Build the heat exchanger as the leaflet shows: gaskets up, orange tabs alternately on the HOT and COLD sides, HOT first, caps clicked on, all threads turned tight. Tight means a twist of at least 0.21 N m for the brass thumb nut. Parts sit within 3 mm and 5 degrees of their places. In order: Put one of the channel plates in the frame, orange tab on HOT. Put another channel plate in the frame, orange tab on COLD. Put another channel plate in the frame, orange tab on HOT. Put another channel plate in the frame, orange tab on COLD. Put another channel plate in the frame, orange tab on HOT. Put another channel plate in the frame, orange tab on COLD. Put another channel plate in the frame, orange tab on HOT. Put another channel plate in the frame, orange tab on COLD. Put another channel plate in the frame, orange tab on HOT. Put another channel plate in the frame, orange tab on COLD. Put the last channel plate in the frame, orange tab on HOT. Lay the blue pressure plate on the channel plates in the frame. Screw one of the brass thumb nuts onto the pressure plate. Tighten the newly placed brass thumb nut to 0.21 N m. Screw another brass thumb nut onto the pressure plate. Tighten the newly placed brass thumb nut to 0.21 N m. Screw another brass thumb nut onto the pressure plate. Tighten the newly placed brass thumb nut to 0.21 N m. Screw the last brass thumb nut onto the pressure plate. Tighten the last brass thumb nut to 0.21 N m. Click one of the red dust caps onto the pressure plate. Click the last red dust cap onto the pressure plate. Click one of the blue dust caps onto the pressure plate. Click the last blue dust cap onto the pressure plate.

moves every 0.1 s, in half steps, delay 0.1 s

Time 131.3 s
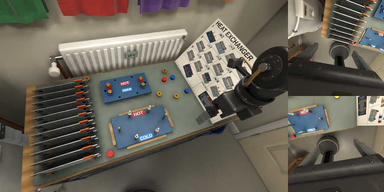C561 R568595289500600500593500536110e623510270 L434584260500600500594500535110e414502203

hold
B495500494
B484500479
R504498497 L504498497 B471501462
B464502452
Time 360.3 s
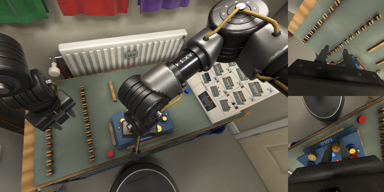C561 R511638281500600500400500501025e553543316 L448626290500600500559500581046e411518258

R501500503500620500500e498496499
R501500503500618500500e496494498
R501500503500618500500
R501500503500618500500e498500499
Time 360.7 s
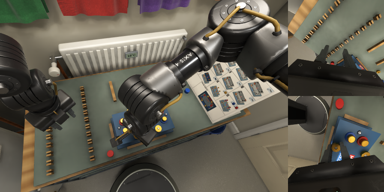C561 R511639282500600500431500572025e553543316 L448626290500600500559500581046e411518258

R501500503500618500500e496494498
R501500503500618500500
R502500501500618500500
R502500501500620500500e506520501
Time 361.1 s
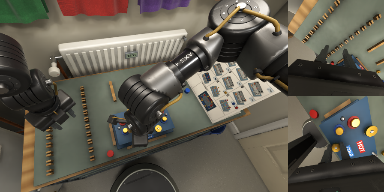C561 R511639282500600500503500600025e553544316 L447626290500600500559500581046e411518258

R502500501500594500500
R502500501500552500500
hold
hold
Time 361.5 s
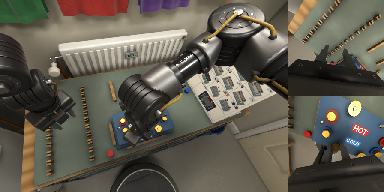C561 R511639282500600500560500580025e554547316 L448626290500600500559500581046e411518258

hold
R502500501500500500511
hold
hold
hold
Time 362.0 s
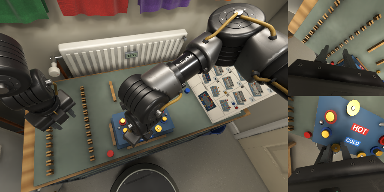C561 R511639282500600500561500579036e555547316 L447626290500600500559500581046e411518258

hold
hold
R498498499500478500500
R500498500500436500500
R500500500500400500500e488480496
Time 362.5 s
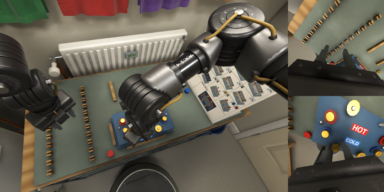C561 R511639282500600500558500582036e555547317 L448626290500600500559500581046e411518258

R501500498500384500500
R500500500500382500500
R501498498500382500500
R500500500500382500500e488474494
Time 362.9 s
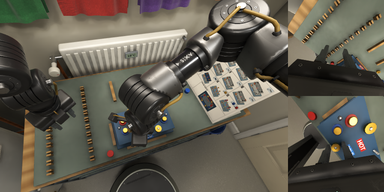C561 R511639282500600500491500600036e553543316 L448626290500600500559500581046e411518258

R500500500500382500500
R500500500500384500500
R501502498500384500500
R500498500500384500500
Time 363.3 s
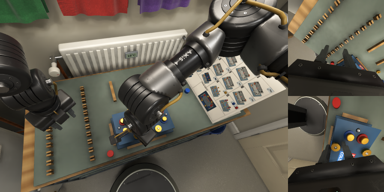C561 R511639282500600500423500564036e551538315 L448626289500600500559500581046e411518259

R500498500499382502500e488472492
R500500500499382502500
R500500500500382500500
R500496500502384501500
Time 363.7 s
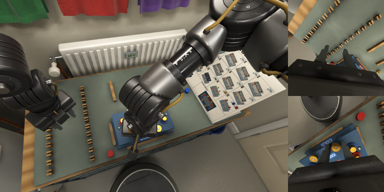C561 R511639282500600500400500490036e549534314 L448626290500600500559500581046e411518258

R500500500500382500500e498498499
R502500501500382500500
R502500501500382500500
R500500500500384500500e503500504
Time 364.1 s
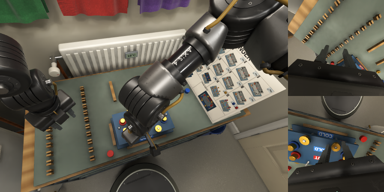C561 R511639282500600500436500423036e548532313 L447626290500600500559500581046e411518258

R501500498500382500500
R499500497500382500500
R501500503500382500500e502502501
R498500499500382500500
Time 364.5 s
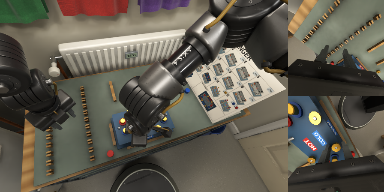C561 R511639282500600500509500400036e547531313 L448626290500600500559500581046e411518259

R500500500500382500500e504508502
R502498501500382500500e502502501
R500500500498382499500
R500500500500384500500e498494499
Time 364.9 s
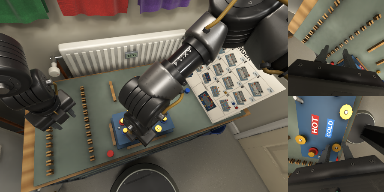C561 R511639282500600500577500436036e547532313 L448626290500600500559500581046e411518258

R500500500500384500500e502506501
R501500498499406502500
R500500500500448500500
hold
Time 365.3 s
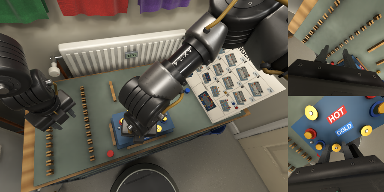C561 R511639282500600500600500505036e548532313 L447626289500600500559500581046e411518258

R500500500500498500500
R501500498500500500464
hold
hold
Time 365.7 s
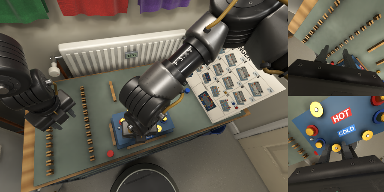C561 R511639282500600500599500513036e548532313 L447626290500600500559500581046e411518258

hold
hold
hold
R500500500500524500500
R500500500500566500500
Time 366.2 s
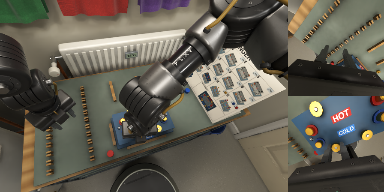C561 R511639282500600500599500512025e547532313 L448626290500600500559500581046e411518258

R500500500500600500500
R500500500500616500500
R500500500500618500500
R500500500500618500500
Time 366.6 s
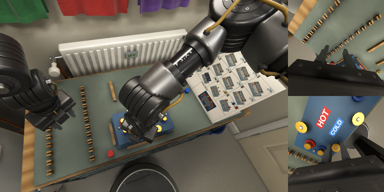C561 R511639282500600500587500450025e549535314 L448626290500600500559500581046e411518258

R500500500500618500500e509520505
R500500500500618500500
R499500502500618500500
R499500502500618500500
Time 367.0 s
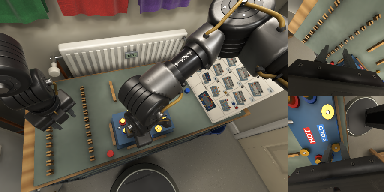C561 R511639282500600500525500403025e551540315 L448626290500600500559500581046e411518258

R499500502500616500500
R499500502500618500500e511516505
R499500502500620500500e500500500
R499500502500618500500e496494498
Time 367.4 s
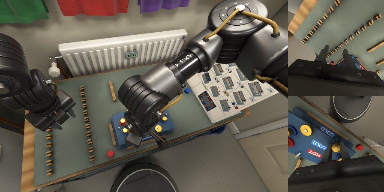C561 R511639282500600500449500414025e553544316 L448626289500600500559500581046e411518258

R499500502500618500500
R499500502500616500500e504504502
R499500502500618500500e496494498
R499500502500618500500
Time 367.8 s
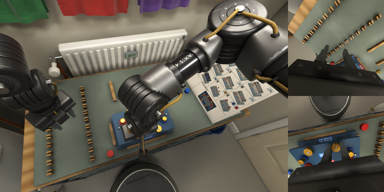C561 R511639282500600500403500475025e553544316 L448626290500600500559500581046e411518258

R499500502500618500500e504504502
R501500503500618500500e498494499
R501500503500618500500
R501500503500616500500e502502501
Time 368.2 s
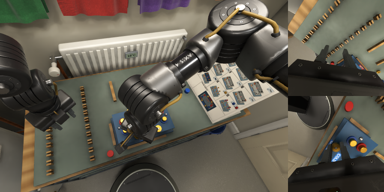C561 R511639282500600500414500551025e553544316 L448626290500600500559500581046e411518258

R501500503500618500500e498498499
R501500503500616500500e497488501
R501500503500618500500
R501500503500620500500
